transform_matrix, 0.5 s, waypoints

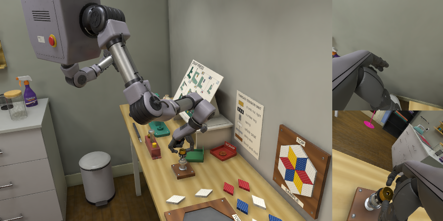R 226 -399 103, 0 0 -100, -58 81 0, 19, tips 16 23 108, 23 71 110, 5 44 74, -11 40 66, -27 37 59. L 546 418 300, 38 6 -92, 2 -100 -5, 96, tips 15 12 123, 26 -105 124, 5 -106 125, -16 -106 122, -40 -102 103. Camera -637 -1060 779, 70 60 -40, 64 -77 -4
right matrix: -0.813 -0.583 0.000 0.226 -0.583 0.813 -0.002 -0.399 0.001 -0.002 -1.000 0.103; gripper: 0.019; thumb: 0.016 0.023 0.108; index: 0.023 0.071 0.110; middle: 0.005 0.044 0.074; ring: -0.011 0.040 0.066; little: -0.027 0.037 0.059
left matrix: 0.925 0.017 0.380 0.546 -0.005 -0.998 0.056 0.418 0.380 -0.053 -0.923 0.300; gripper: 0.096; thumb: 0.015 0.012 0.123; index: 0.026 -0.105 0.124; middle: 0.005 -0.106 0.125; ring: -0.016 -0.106 0.122; little: -0.040 -0.102 0.103

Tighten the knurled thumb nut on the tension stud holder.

right matrix: -0.833 -0.553 0.000 0.226 -0.553 0.833 -0.003 -0.399 0.002 -0.003 -1.000 0.103; gripper: 0.016; thumb: 0.016 0.022 0.109; index: 0.022 0.061 0.110; middle: 0.005 0.044 0.073
left matrix: 0.925 0.017 0.380 0.546 -0.005 -0.998 0.056 0.418 0.380 -0.053 -0.923 0.301
